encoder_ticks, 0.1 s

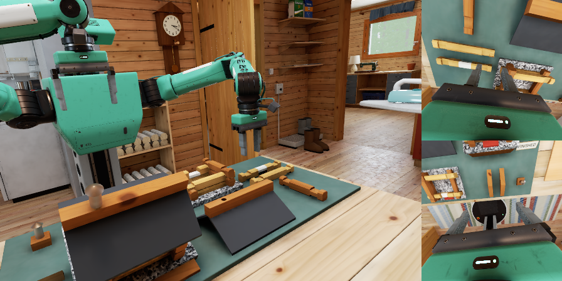R joints 122 36 -92 107 -61 98 -107, 485 -125 1102, 0 0 -100, 0 -100 0, 110. L joints 110 45 -115 91 104 -79 37, 641 290 900, 0 0 -100, -9 -100 0, 46. Torso joints 515. Camera 1182 -295 1151, -76 60 -26, 63 77 -8
3432,2459,996,3270,1357,3159,828,110,3301,2557,741,3084,3231,1146,2465,46,515

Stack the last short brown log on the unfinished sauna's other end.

3432,2459,996,3270,1357,3159,828,110,3271,2517,738,2954,3242,1146,2382,46,515
